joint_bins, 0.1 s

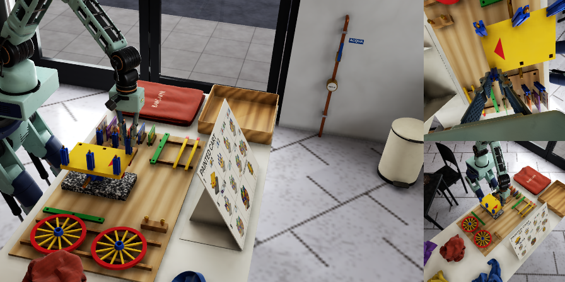R joints 13 30 -10 97 5 53 65, 509 -186 172, 1 -2 -100, -100 1 -1, 17. Torso joints 363. Base. Camera 955 -1403 1070, -12 81 -57, 98 19 7

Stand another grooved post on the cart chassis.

128 128 128 129 128 127 128 56 128 128 128 128
